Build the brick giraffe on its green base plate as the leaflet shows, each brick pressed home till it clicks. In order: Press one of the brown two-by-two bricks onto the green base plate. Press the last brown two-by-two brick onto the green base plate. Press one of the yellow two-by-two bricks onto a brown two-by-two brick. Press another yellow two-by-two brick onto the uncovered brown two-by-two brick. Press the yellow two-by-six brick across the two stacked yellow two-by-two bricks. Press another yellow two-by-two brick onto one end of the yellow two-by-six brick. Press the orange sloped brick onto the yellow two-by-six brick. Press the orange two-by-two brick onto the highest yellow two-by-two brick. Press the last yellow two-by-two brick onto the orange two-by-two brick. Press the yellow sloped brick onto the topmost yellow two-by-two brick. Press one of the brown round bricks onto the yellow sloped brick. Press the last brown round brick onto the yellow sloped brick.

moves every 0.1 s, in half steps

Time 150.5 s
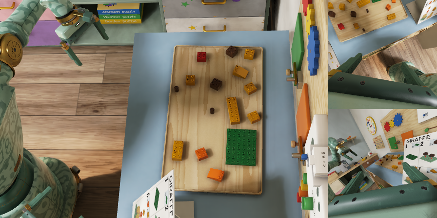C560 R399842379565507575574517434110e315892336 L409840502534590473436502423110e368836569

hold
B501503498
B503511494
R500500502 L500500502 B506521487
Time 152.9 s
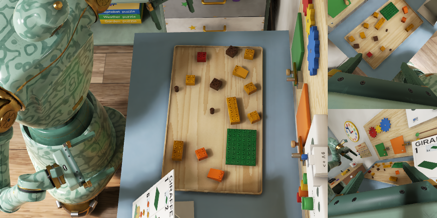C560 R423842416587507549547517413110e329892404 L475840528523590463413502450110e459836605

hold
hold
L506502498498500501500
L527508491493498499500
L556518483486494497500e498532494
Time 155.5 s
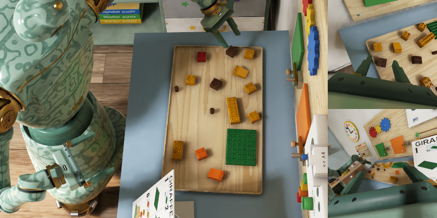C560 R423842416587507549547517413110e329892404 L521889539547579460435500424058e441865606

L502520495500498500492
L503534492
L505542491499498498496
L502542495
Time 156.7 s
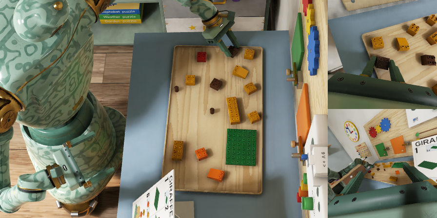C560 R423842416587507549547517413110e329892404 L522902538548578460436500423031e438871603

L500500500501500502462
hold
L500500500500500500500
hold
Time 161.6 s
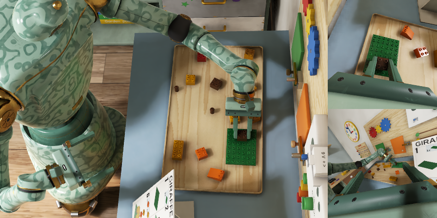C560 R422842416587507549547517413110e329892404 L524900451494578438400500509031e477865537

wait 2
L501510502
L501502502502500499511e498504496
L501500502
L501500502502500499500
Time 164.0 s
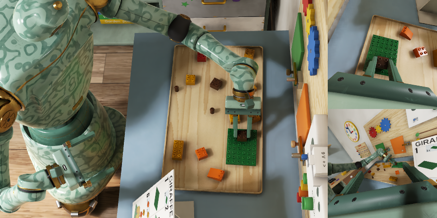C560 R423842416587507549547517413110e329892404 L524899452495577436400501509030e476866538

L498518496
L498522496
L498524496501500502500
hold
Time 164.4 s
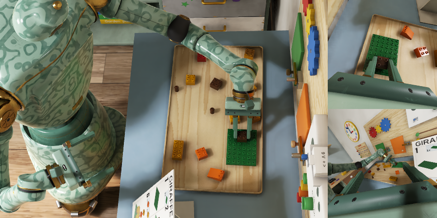C560 R423842416587507549547517413110e329892404 L524900452495576436400501509030e476866538

hold
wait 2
L500508500504500500500
L502502504507500501518
L502500504507500501500
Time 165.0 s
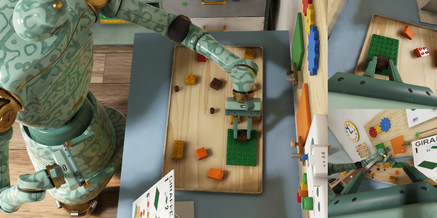C560 R423842416587507549547517413110e329892404 L524900452495577437400501509041e476866538

hold
hold
hold
hold
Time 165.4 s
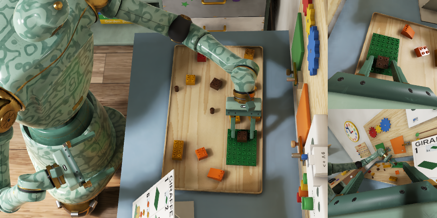C560 R423842416587507549547517413110e329892404 L524900452494578438400500509048e476865537

L498480501
L497462503
L491448524500504500500
L484450548500506500504
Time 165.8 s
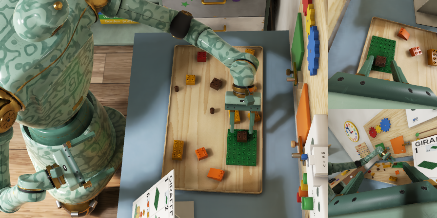C560 R423842416587507549547517413110e329892404 L523892455494579438401500511048e478863540

L478462575500512500500
L471478589500520500504
L468492597500526500500e491500580
L464500598501528502500e488500577
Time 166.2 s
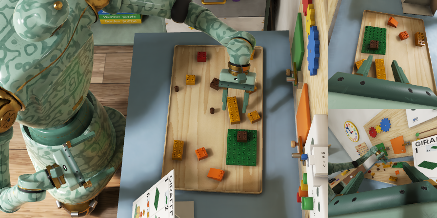C560 R423842416587507549547517413110e329892404 L517889473486579440403501524054e478862556

L464508598501530502500
L466512597500530500504
L467514599500528500500
L468516597501528502500
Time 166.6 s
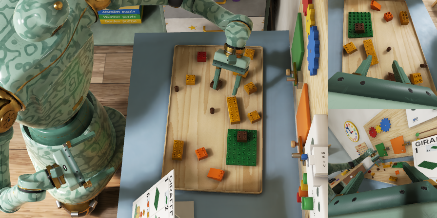C560 R423842416587507549547517413110e329892404 L511891493475579444410501543058e474861572

L471518584501524502500
L475518568500520500500
L481512547500514500500
L490508528501510502500
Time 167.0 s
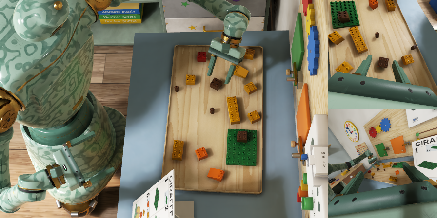C560 R423842416587507549547517413110e329892404 L507894505468579447416501554058e471858582

L495504513
hold
hold
hold
hold
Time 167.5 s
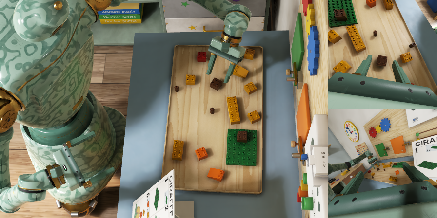C560 R423842416587507549547517413110e329892404 L506894506467579448416500555058e470857583

L493506494499500498492
L486514488499500498488
L487526490
L492532492
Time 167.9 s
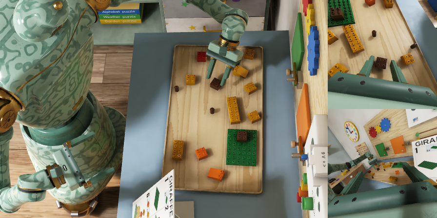C560 R423842416587507549547517413110e329892404 L504898504467579448416501555046e470859583

L497528497
L497518499
hold
hold
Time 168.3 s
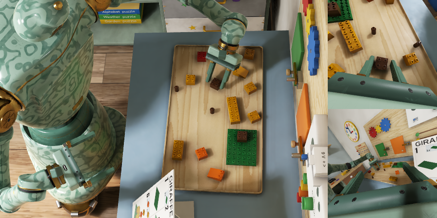C560 R423842416587507549547517413110e329892404 L504902504467579448416501555046e469860582

hold
L501500502502500499460
L501500502502500499460
L500500500500500500468
hold
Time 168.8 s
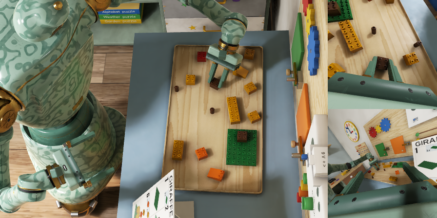C560 R423842416587507549547517413110e329892404 L504902504467579448416501555030e469860582

hold
hold
L499480498
L502460490
L509446466500498500500
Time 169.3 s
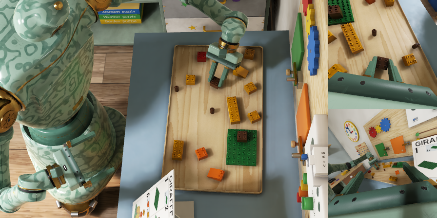C560 R423842416587507549547517413110e329892404 L505898503467579448416501555030e470859582

L514446437500494500500
L522452414500488500500e528508434
L526462404500482500500
L526472399500478500500
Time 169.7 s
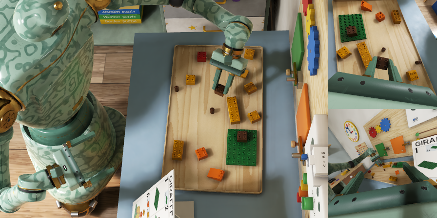C560 R423842416587507548547517413110e329892404 L508889488471579446412500548030e476860569

L527478397499476498500
L527486395497476499500
L529494396497478499500
L529504396499478498500
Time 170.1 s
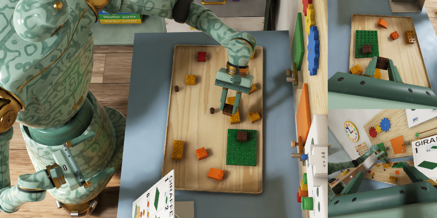C560 R423842416587507548547517413110e329892404 L514886466479579442406500534030e479860551

L529512396499476498500
L526522399499476498500
L525532402499476498500
L522538421499480498500
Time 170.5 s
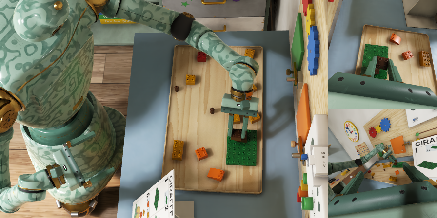C560 R423842416587507548547517413110e329892404 L520890445489579440402500518030e479859532

L516538441499484498500e480506434
L511530465499488498500
L505520481
hold
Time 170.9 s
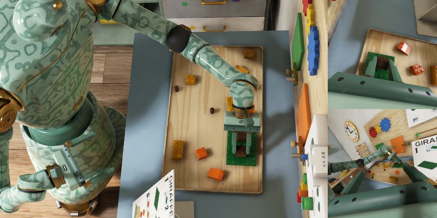C560 R423842416587507549547517413110e329892404 L522896436494579439401501510030e476859522

L502504499
hold
hold
L498498501
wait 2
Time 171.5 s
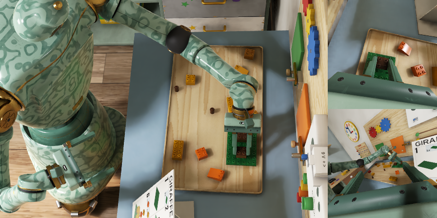C560 R423842416587507549547517413110e329892404 L522896436494579439401501510030e475860522

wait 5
L500500500500498500500
L500502500
L500504500
L500506500
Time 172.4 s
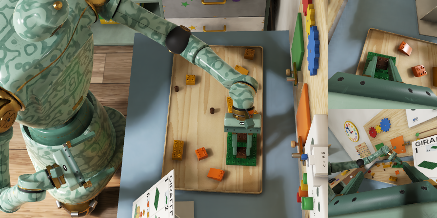C560 R423842416587507549547517413110e329892404 L522897436495579439400501509030e475860522

L500506500
L500506500
L500504500
L498504501
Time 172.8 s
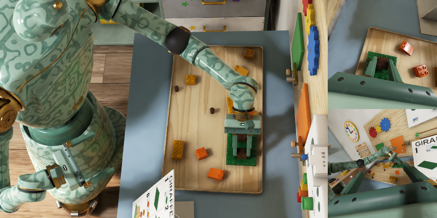C560 R423842416587507549547517413110e329892404 L523898435495579439400501509030e475860521

L498504501
L500506500
L500508500
L500510500
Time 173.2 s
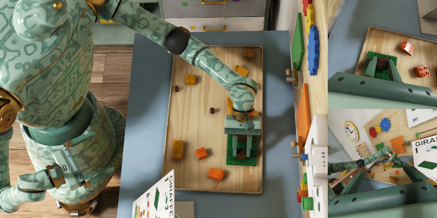C560 R423842416587507549547517413110e329892404 L523899435495579439400501509030e475860521

L499516498
L498520496
L498520496
hold
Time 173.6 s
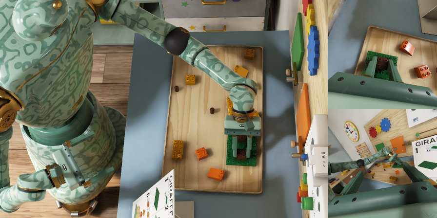C560 R422842416587507549547517413110e329892404 L523900435495579438400501509030e474860521

hold
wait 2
L500506500
L501500502502500499518
L501498502
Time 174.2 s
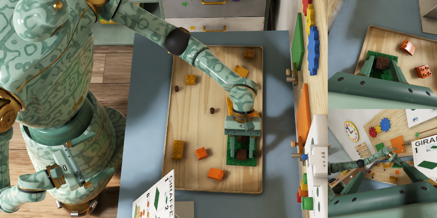C560 R423843415587507548547517413110e329892404 L523901435495579439400501509048e475861521

L498494501
hold
hold
hold
L500482500
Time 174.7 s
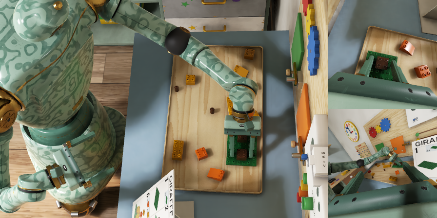C560 R423842416587507549547517413110e329892404 L523900435495579439400501509048e475860521

L502462504498500501503
L507446521498496501500
L511446541500492500500
L518462562500482500500
